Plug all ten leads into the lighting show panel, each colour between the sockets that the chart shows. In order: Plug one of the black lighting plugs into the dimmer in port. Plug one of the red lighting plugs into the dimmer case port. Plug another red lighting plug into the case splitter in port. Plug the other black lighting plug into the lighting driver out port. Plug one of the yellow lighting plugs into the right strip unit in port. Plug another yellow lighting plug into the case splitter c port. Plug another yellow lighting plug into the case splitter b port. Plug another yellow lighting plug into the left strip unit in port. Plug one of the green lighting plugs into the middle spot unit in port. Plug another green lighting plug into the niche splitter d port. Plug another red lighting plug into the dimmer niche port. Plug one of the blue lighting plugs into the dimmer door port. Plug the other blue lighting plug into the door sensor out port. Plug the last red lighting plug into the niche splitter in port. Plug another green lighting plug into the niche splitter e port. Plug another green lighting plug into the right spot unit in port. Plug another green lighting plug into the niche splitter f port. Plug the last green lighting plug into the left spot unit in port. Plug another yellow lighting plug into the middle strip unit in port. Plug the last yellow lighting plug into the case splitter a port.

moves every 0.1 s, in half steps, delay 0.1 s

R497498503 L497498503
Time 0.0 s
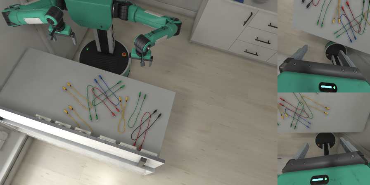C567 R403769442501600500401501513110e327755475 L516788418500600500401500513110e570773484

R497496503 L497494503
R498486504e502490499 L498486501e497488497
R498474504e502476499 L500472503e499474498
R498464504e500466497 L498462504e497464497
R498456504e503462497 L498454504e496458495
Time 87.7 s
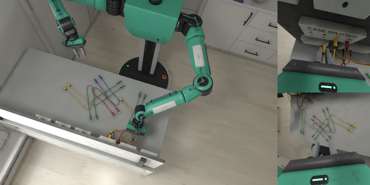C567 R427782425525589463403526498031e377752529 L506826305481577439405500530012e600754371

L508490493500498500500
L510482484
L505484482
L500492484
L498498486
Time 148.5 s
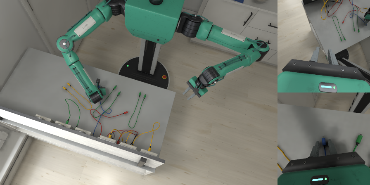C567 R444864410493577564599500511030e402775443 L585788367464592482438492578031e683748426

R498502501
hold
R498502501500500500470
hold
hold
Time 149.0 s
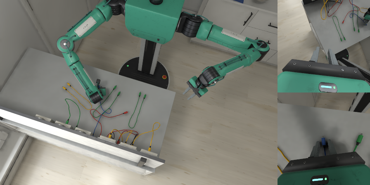C567 R444864410493577564599500510012e403775442 L585788367464592482438492578031e683748426

hold
hold
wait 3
R500480503500504500500
R497460500500508500500
R489452494500524500500
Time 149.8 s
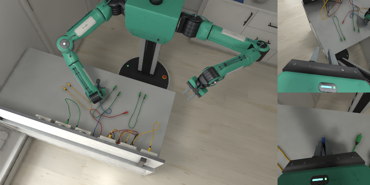C567 R444860410495577564600500508012e401773443 L585788366464592482438491578031e683748426

R484454488500542500500
R480460483500556500500e474486528
R477466480500564500500e472488532
R477472480500566500500e471492539
R477474480500566500500e470494542
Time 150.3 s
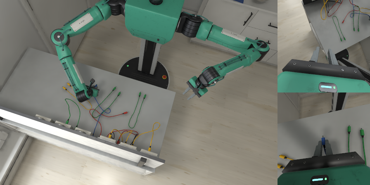C567 R439850405527577558591501458012e393769452 L585788367464592482438492578031e684748426

R479478479499566498500
R480482477499566498500
R480484475500566500500
R480486475500566500500e478496541
R482490473500566500500e479492543
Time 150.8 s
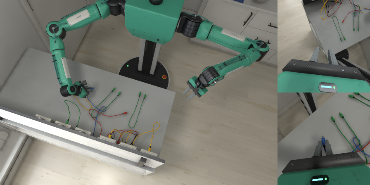C567 R433846398556577532549500413012e386769465 L585788367464592482438492578031e683748426

R483492472498566501500
R485496474498564501500
R486496472499566498500
R488498471499566498500e485494543
R488500471500566500500e488490535
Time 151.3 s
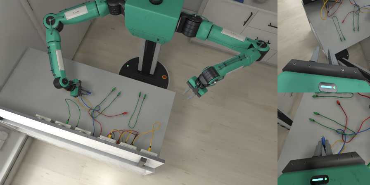C567 R429845391564577498496500400012e381768476 L585788367465592482438492578031e683748426

R486500469500566500500e489490533
R485500471498564501500e491490529
R485500471498566501500e493488522
R485498471500566500500e495480512
R487500474500560500500e497470500
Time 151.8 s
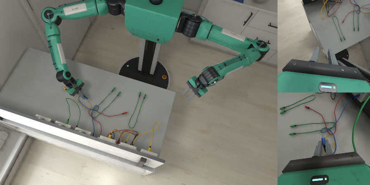C567 R425845382550577461439500421012e378765485 L585788367465592482438492578031e683748426

R489500475498554501500e501454480
R490498477500550500500
R490498480500544500500e506462468
R494500484500540500500e504494480 Le497496497
R493500480500540500500e503528495 Le496496495
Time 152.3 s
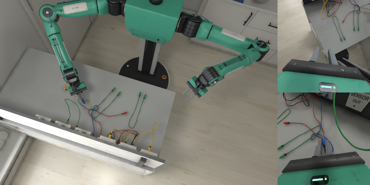C567 R422846375525577441408500460012e379755481 L585788367465592482438491578031e683747426

R487502464500550500500e505562493
R475506445500560500500e513568472
R469510423500562500500
R467512409498556501500
R468514403498544501500
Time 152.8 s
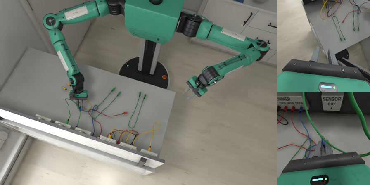C567 R416848358494577436400500509012e383769470 L585788367465592482438492578031e683747426

R470514409498530501500e544522416
R475512423500520500500
R479508436500514500500
R482506452498510501500
R488502465498508501500
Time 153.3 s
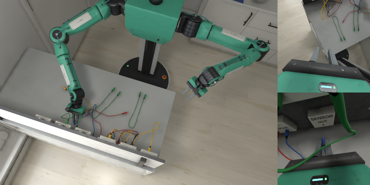C567 R410852338482577438404500528012e393774454 L585788367465592482438492578031e684747426

R494502484
R497500497
hold
hold
hold
hold
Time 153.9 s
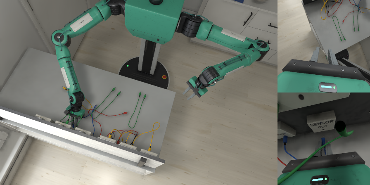C567 R409852335481576438404500529012e395775452 L585788367465592482438492578031e684747426

hold
R492490494
R484484485
R485486483
R492494485
R492496485
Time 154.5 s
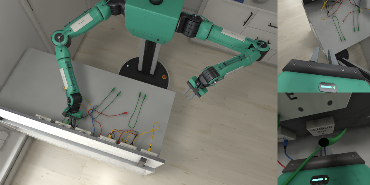C567 R407850332481577438404500529012e395774450 L585788367465592482438492578031e684747426

R494496487
R495498488e513496481
R497498487
R495498486
R494498484
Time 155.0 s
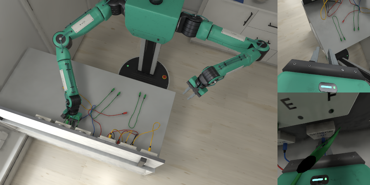C567 R406850329481577439404500530011e398773447 L585788367464592482438492578031e683748426

R494498484
R494496487
hold
hold
R498496494498500501500
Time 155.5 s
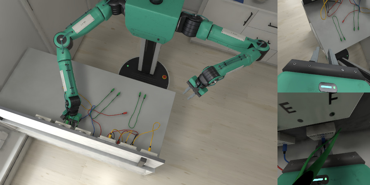C567 R406850328481578440404500529011e399773446 L585788367464592482438492578031e683747425

R500496503500500500515
hold
R500498503
hold
R502496509
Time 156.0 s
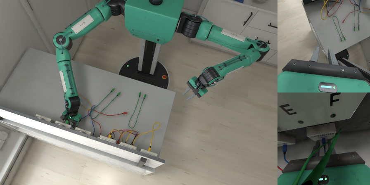C567 R406850328482578440404500529026e398773446 L585788367465592482438492578031e684748426

R507494523
R511494543
R517492565500500500503
R523490581e463486554
R530486594
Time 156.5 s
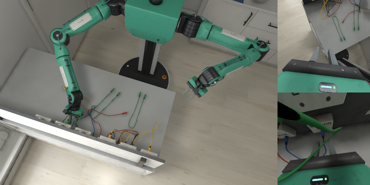C567 R409849341481578440404500529029e391771456 L585788367464592482438492578031e684748426

R536486601500496500500
R546486601500488500500
R559486592500478500500e474488555
R580486573502462499500
R597486553502446499503
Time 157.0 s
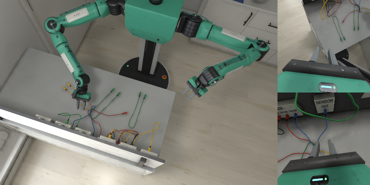C567 R424845365491577437401500513029e382768473 L585788367465592482438492578031e683747426

R602488528500436500500
R603490508499432498500e506468473
R602494495500430497500
R603492489502430499500
R591492489500436500500
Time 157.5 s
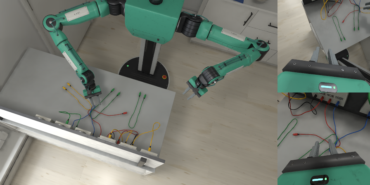C567 R451843367530578444412500453032e385760465 L585788367465592482438492578031e683747426

R584490490499440498500
R586492488499440498500e532514445
R594492489499434498500e533558452
R598498491499432498500
R596502490499432498500
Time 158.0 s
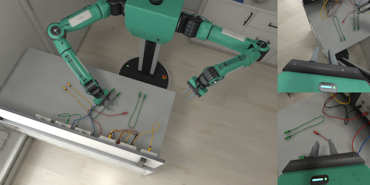C567 R476842364556577470453500412032e394765450 L585788367465592482438492578031e683747426

R584516493499442498500
R563532495499456498500
R537538499499474498500e540540467
R514536501499490498500e524522482
R500526503e512514492
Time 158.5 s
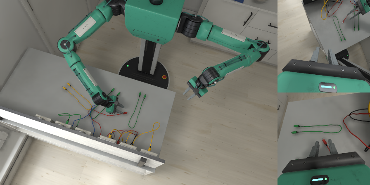C567 R491850362564576491486500401032e405776439 L585788367464592482438491578031e683747426

R497510503498500501500e506510498
hold
hold
hold
R500500503500500500496
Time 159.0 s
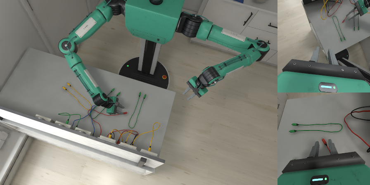C567 R490851362564577491486500401032e406777439 L585788367464592482438492578031e684747426

R504510502
R510520502
R513530499500502500500
R511538498
R508538501
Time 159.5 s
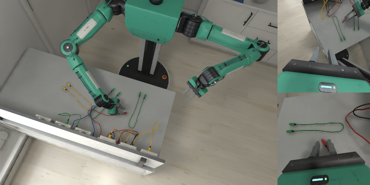C567 R493858362564577491485500401028e409782438 L585788367464592482438492578031e684747426

R501532502
R500526503e510514496
R500518503
R500508503
hold
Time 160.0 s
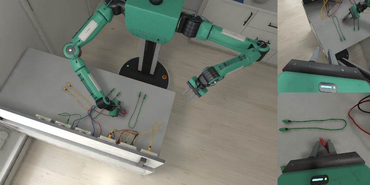C567 R494864361564577490485500401028e411785438 L585788367464592482438492578031e683747426

hold
R500502503500500500471
hold
hold
hold
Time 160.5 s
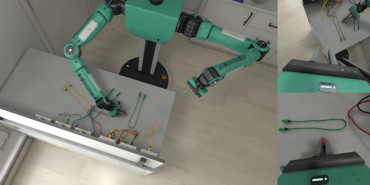C567 R493864361564577490485500401012e411785438 L585788367464592482438492578031e683747426

hold
hold
R497482505500502500500
R492458507500506500500
R480436507500522500500e465448515
R465430512500538500500
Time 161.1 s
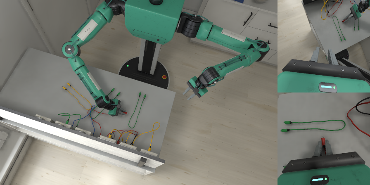C567 R493859362563577488481500402012e406779440 L585788366464592482438491578031e684747426

R452428515500550500500
R446434518500558500500
R444440512500560500500
R447446507502554499500e471442531 Le498500494
R445448498502556499500e467498548
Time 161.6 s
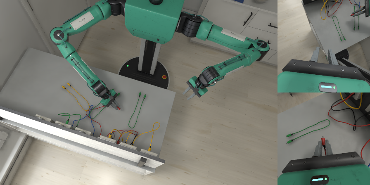C567 R479841365549577459437499422012e394757449 L585788367464592482438492578031e683747426

R430448481502564499500e469522546 Le499500496
R419450465500566500500
R415454449500564500500
R416456438500564500500
R416464432500562500500
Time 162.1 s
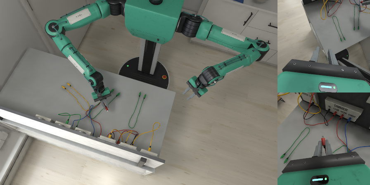C567 R459828356519577439405500470012e390760456 L585788367465592482438492578031e683748426

R420470427498560501500e524498463
R427478420498560501500e536498447
R440488423498554501500e543504440
R455502433501538502500e542508447
R464510447500524500500e535512458
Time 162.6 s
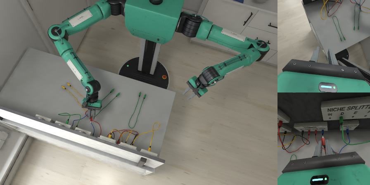C567 R441822337488577437402500518012e396760447 L585788367465592482438492578031e683747426

R470512463500512500500e523506475
R477508480
R488502492
R497500500
hold
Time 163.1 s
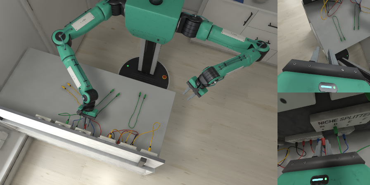C567 R434825327481577439404500529012e401761441 L585788367464592482438492578031e684748426

hold
hold
R492490497
R485484489
R485486486
